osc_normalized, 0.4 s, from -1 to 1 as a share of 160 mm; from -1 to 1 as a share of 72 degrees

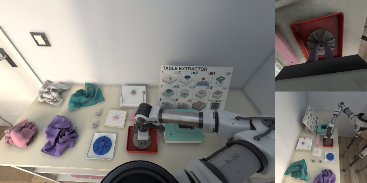R 532 -11 37, -1 1 -100, -100 -3 1, 22. Base. Head 2 46. Camera 251 3 676, 70 3 -72, 4 -100 0

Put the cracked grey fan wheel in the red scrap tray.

[0.001, -0.002, -0.028, 0.000, 0.000, 0.000, 0.42, 0.000, 0.000, 0.000, 0.000, 0.000]
